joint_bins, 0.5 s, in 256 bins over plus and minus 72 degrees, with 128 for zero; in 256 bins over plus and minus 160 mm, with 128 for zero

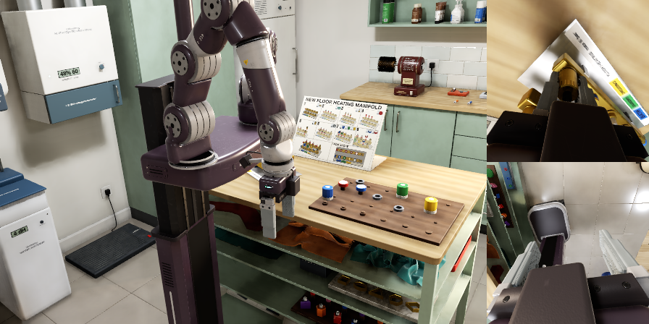R joints 13 17 14 131 0 18 -13, 329 -248 269, 0 0 -100, 0 -100 0, 94. L joints 109 33 53 83 0 11 164, -50 503 97, 0 0 -100, -100 -6 0, 29. Torso joints 906. Base. Camera 693 -1024 759, -47 81 -37, 88 48 -6

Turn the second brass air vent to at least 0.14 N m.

128 128 128 128 128 128 128 255 128 128 128 128 129 128 102 0 128 128 128 128
